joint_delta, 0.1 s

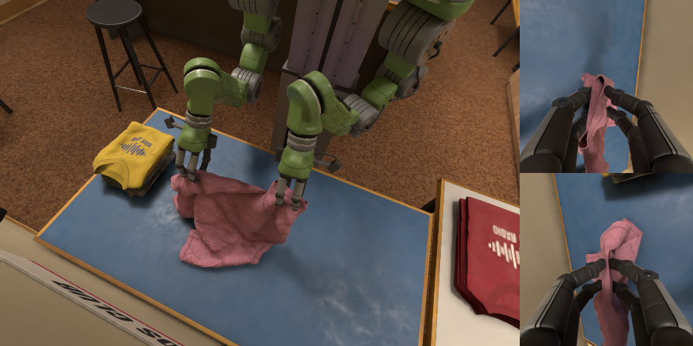R joints -2 -27 62 100 125 140 -53, 484 -189 1009, 44 0 -90, -90 0 -44, 0, tips 18 -6 148, 18 10 147, -18 6 147, -18 -11 147. L joints -28 -27 80 82 98 149 -43, 476 81 1056, 45 14 -88, 89 0 46, 0, tips 18 2 147, 18 -12 147, -18 -10 147, -18 5 148. Torso joints 723. Base. Camera 763 94 1615, -51 -17 -85, -40 91 6

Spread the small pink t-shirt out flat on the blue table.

R499456478536507492508499t500530481i500459472m500460471r500539473 L483442501529491520506501t500473482i500540474m500539473r500460470 B500500500
